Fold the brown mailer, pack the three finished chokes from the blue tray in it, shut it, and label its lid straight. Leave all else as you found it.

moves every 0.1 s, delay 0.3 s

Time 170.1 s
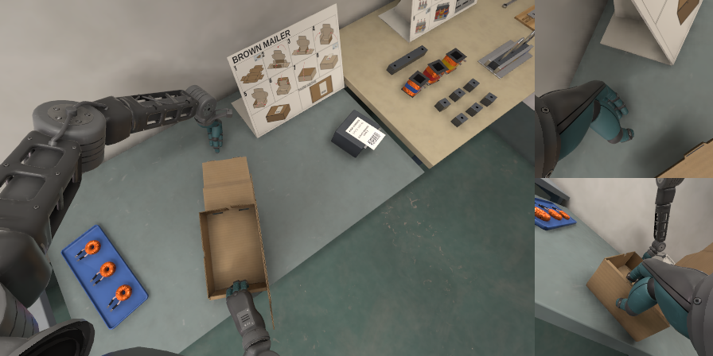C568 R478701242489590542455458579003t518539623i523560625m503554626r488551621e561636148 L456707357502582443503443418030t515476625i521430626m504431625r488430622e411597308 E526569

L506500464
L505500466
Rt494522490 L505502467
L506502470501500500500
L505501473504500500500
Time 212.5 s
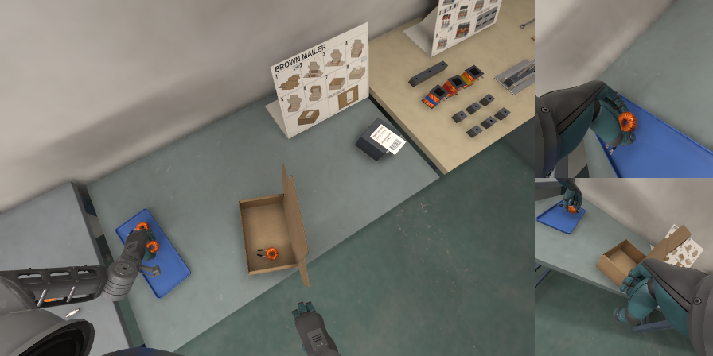C568 R522693222500600500467500594037t515521624i521572625m504573625r488573622e597612145 L403715276500600500526500403038t515482624i521428625m504429626r487435622e356595245 E526569

L547481503500510500500
L552492504500512500500
L554498504500512500500
L554499505500512500500
L554500505500512500500
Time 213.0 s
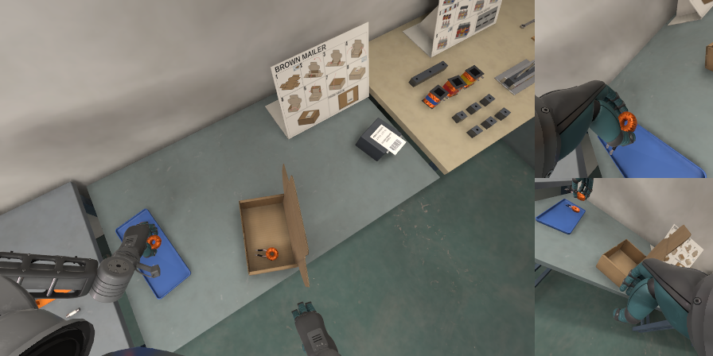C568 R522693222500600500467500594037t515521624i521572625m504573625r488573622e597612145 L421700277500600500512500401038t515482624i521428625m504429626r487435622e355592249 E526569

L554500505500512500500
L555499505500512499500
L554499505500512499500
L554499505499512500500
L554499504499512500500
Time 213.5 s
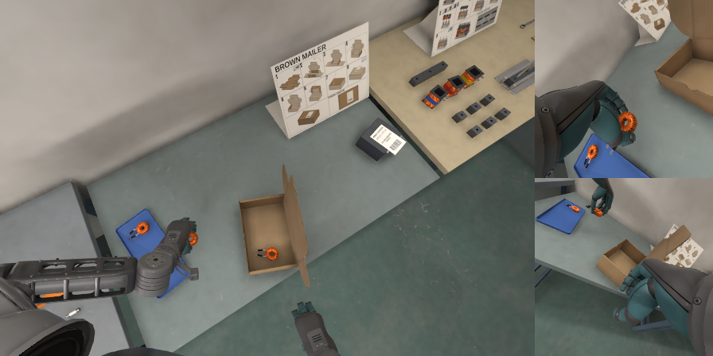C568 R522693222500600500467500594037t515521624i521572625m504573625r488573622e597612145 L447700279499600500492500400038t515482624i521428625m504429626r487435622e365612244 E526569

L554499504500512500500
L554500505500512499500
L554500505500512499500
L553501505500512500500
L548511504500511500500
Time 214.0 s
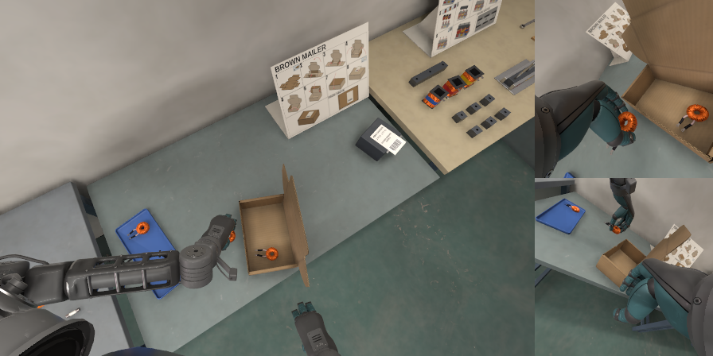C568 R522693222500600500467500594037t515521624i521572625m504573625r488573622e597612145 L475700282499600500470500404038t515482624i521428625m504429626r487435622e382629246 E526569

L540522504500509500500
L523535502
L509544500500502499500t500482497
L501548499e515506492
L499546500e516506492
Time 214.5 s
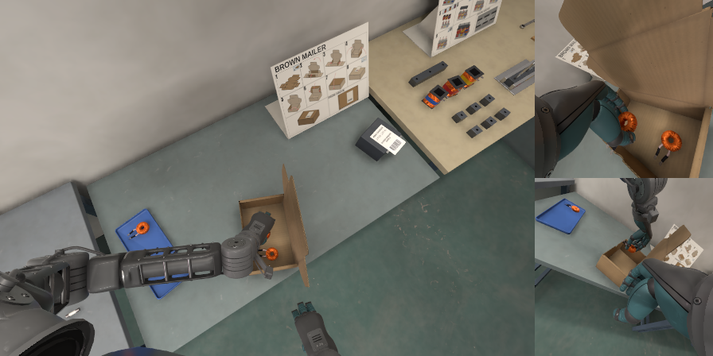C568 R522693222500600500467500594037t515521624i521572625m504573625r488573622e597612145 L500707284499600500453500412038t515482624i521428625m504429626r487435622e401638251 E526569

L499537500e514505494
L499527500
L499514500
hold
hold
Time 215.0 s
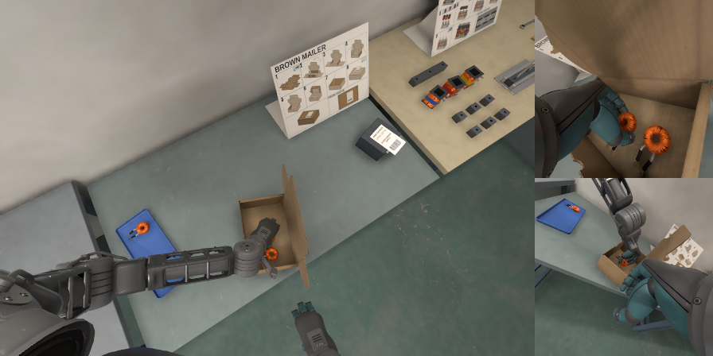C568 R522693222500600500467500594037t515521624i521572625m504573625r488573622e597612145 L501729284500600500452500412038t515482624i521428625m504429626r487435622e409641248 E526569

hold
Lt500491499i500505499m500504499
Lt501500500i500501500m500501500
Lt500502500i500498500m500498500r500498500
Lt500504500i500496500m500495500r500495500
Lt500509500i500489500m500489500r500484500
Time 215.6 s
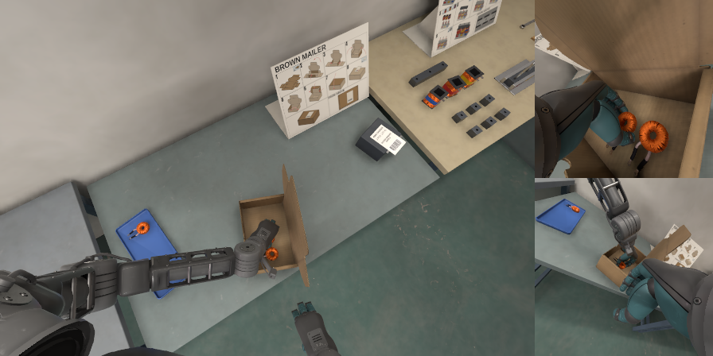C568 R522693222500600500467500594037t515521624i521572625m504573625r488573622e597612145 L501732284500600500452501412039t515483625i521428625m503429626r487435622e409641247 E526569

Lt500510500i500488500m500487500r500484500
Lt500506500
Lt500502500r500493499
Lt500499500i500499500
Lm501500500
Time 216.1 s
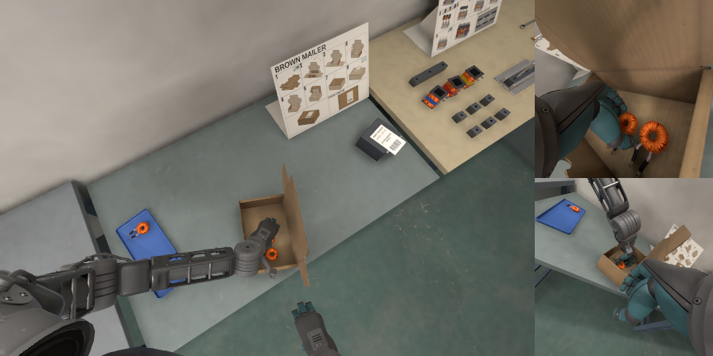C568 R522693222500600500467500594037t515521624i521572625m504573625r488573622e597612145 L501731284500600501452501412063t515493625i521415626m503415626r487418622e409641247 E526569

L500491500
L500476500
L500460500
L499451500
L491451501500498500500
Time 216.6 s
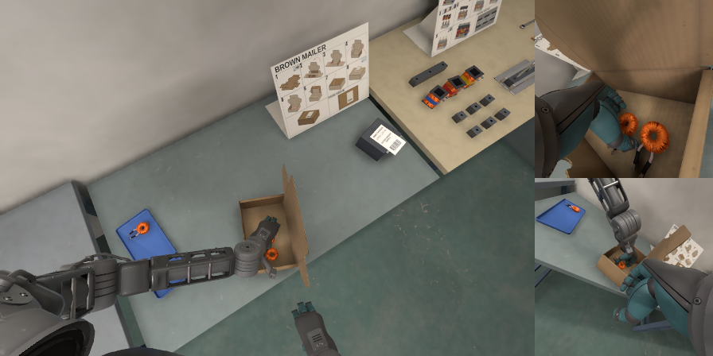C568 R522693222500600500467500594037t515521624i521572625m504573625r488573622e597612146 L501729284500600500452501412063t514492625i521414626m504414626r487415621e407641248 E526569

L477458502500496500500
L462472503499494501500
L452487504499492501500
L447497505500490500500
L445501504501490500500
